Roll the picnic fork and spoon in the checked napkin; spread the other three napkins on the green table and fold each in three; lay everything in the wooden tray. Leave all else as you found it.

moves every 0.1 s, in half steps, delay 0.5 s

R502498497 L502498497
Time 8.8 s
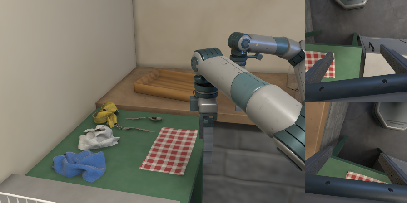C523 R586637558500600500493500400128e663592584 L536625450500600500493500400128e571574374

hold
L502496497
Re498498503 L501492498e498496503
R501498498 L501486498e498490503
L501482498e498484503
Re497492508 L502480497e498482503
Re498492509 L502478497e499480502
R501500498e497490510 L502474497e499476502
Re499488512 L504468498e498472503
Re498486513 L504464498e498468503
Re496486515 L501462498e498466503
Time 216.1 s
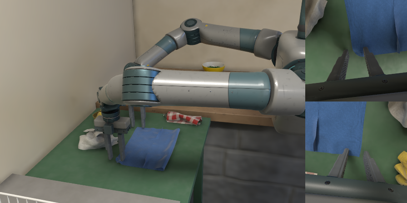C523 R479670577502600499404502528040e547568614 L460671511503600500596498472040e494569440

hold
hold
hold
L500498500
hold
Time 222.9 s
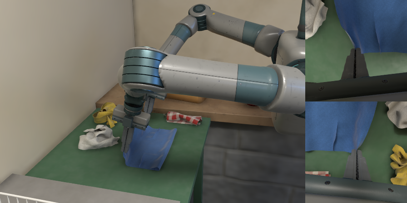C523 R491658573473596508408472528002e559553625 L471658508474596508592528472002e497552427

R549506485506500522500 L546506485507500520500e494522501
R546512485507500520500 L544512485506500522500
R545518487507500520500 L542516487506500522500
R542520487507500520500 L541520489506500522500e487564510
R541522486506500522500 L538522489506500522500e484580501
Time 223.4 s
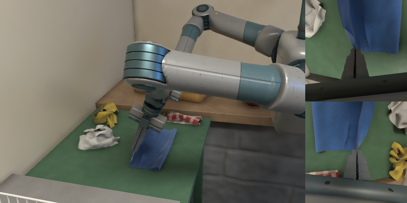C523 R500656571461591512413459526002e562554628 L479656505460591512587541474002e497550425

R535528487506500522500e487578500 L533528490507500520500e488588503
R528534489506500522500e492598501 L527532490507500520500
R526540492507500520500 L523538492506500522500
R522540494507500520500 L522538494506500522500
R516528495 L517526498505500516500
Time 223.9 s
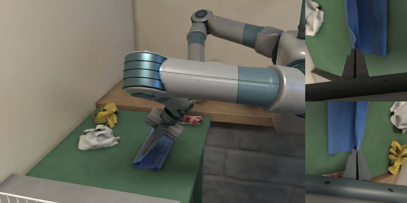C523 R510659568446582517421443524002e561564629 L489660502446582516579557476002e495561426

R511514496503500510500
hold
L504500498
hold
hold
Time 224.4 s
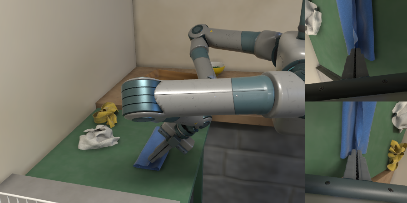C523 R515666566435573520430432521002e559579628 L494666501435573519570568478002e494574429

hold
L501498498
R500498500
hold
hold
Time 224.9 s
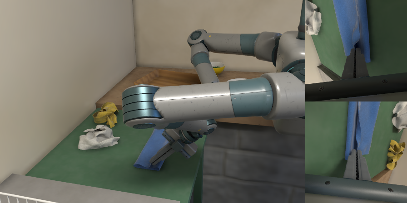C523 R516668566432570521433429520002e558583627 L495668500432571520568571479002e494579431

R501498498
hold
hold
R507500498 L507500498
R511502496 L512502497
R511502496 L512502497
hold
R504500498
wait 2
R503498500
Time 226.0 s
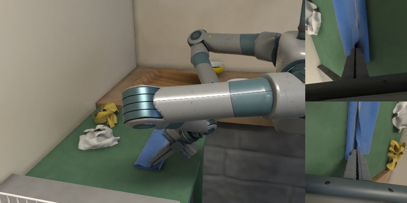C523 R517668566432570521433429520002e558584627 L496668500432571520568571479002e494579431

hold
hold
R503498500
hold
hold
R503494500500500500512 L501494498500500500512
R501492498 L501492498
R501492498 L501492498
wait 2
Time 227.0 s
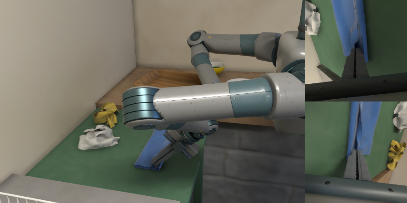C523 R518669565432570521433429520002e558584627 L496669500432571520568571479002e494580431

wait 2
R512494497 L514496495
R525492494 L524492491
R534490491 L534490488
R530492493 L534490488e498502509
R519496494 L524494491
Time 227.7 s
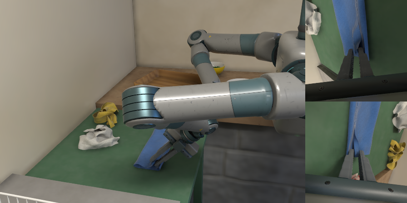C523 R517668565432571521432429520014e558584627 L496668500432571520568571479014e494579431

hold
R504500498
L501498498
hold
hold
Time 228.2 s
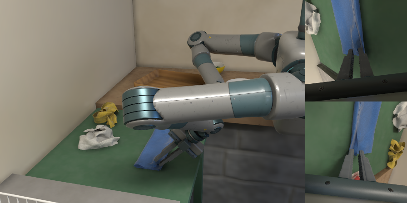C523 R522666564432570521433429520014e558585627 L502666498432571521568571479014e493580432

R503488500497500488526 L503488500497500488540
R504476501492500474500 L503476500492500477540
R505464504489500464500 L503466500490500467540
R509462502488500463500e529400524 L506462499489500462540
R509462502488500463500e530406520 L506464502489498462540
R509462502488498463500 L505466506491496463533
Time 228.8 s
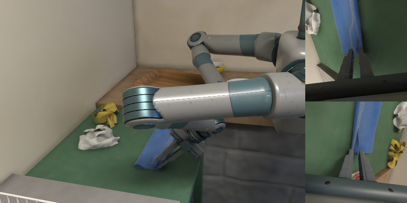C523 R523667564433572520431430520015e558585627 L502666498433572520569570479028e493579432

R509464502484498468500 L503472512495488466500e510444487
R508466503481496476500 L501476516499476472500e506462502
R508472503479496482500 L499480522502468477500e502478511
R508474506476496485500 L499484524502464477500e501488518
R508474506476496485500 L498486526504462478500
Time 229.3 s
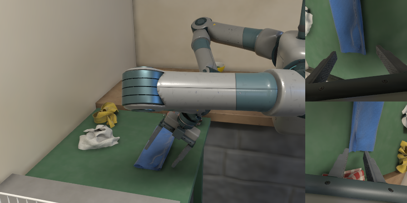C523 R524659565454588514416452525040e564566632 L502659498454588513584548475128e495562425

R508474506476496485500 L498488526504462478500
R506472505478496486500 L496488525503462480500
R506472505479496484500 L496488525501462478500
R506472505479498484500 L497488528501462478500
R509472504478498483500 L497488528503464480500
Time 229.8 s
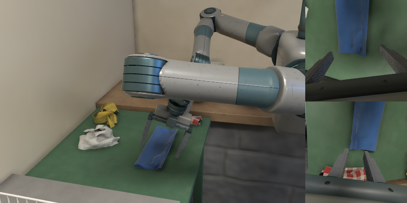C523 R525654566467594501410468528040e573559638 L502656502468594506594533492128e496557426

R509472504476496485500 L497488528503464480500
R509472504478496486500 L498488526503464480500
R509472504478496486500 L500490527501462478500
R511472506478496486500e528506513 L500492530503462480500
R511472508476498492500 L500500530504460485500
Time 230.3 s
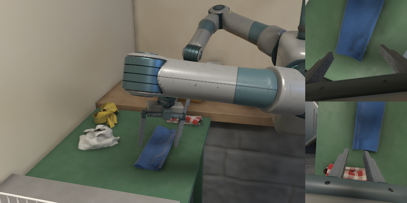C523 R526648568479596484406485530040e586557646 L501653509484599501596516522128e496557430

R512472511477498500500 L500504533503458492500e497510530
R516474512476500505500 L503512532501456498500e498506539
R516474512477500508500 L505514534500456500500
R518476513477500508500 L505518534500456500500
R515474514477500508500 L503518535500456500500
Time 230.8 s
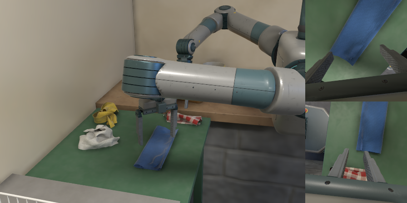C523 R528643569489594467404499528040e594558650 L500652515499600500588501548128e495560434

R515474514477500508500 L502518534502456501500
R515472514475500506500 L505518534502456501500
R518474513475500506500 L505518534502456501500
R518472513477500508500 L505518534500456500500
R518474513477500508500 L505518534500456500500
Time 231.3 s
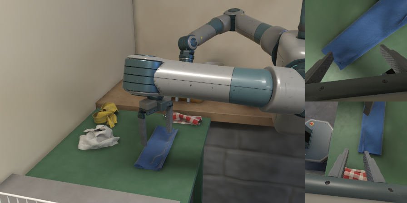C523 R531637572485586452404500528040e608564655 L500655523500600500568500573128e495562442

R516474512478500506500 L503518532500458500500
R511480508484500505500 L503512522502470501500
hold
hold
hold
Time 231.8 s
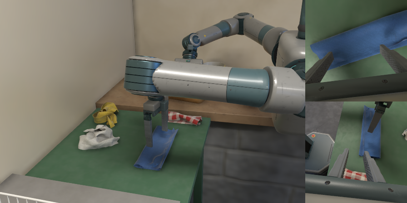C523 R534632576481576437404500528040e621570658 L501659530500600500541500591128e495565450

hold
hold
hold
hold
R501498496
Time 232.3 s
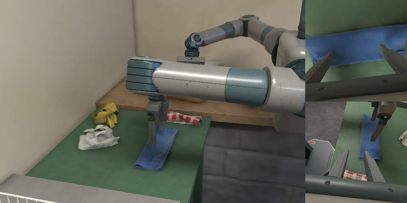C523 R535630577480571432404500528040e625572659 L501661533500600500528500596128e495566453

hold
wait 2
R502500497
hold
hold
L501508498
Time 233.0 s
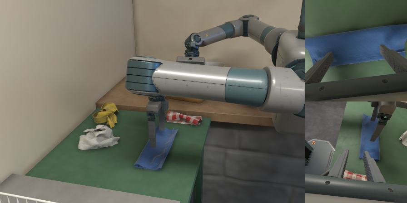C523 R535630577480571432404500528040e625572659 L501661533500600500529500596128e495566453

L501518498
L502526497
L502526497
L501526498e500516510
L501526498e500516510
L500528497e500518510
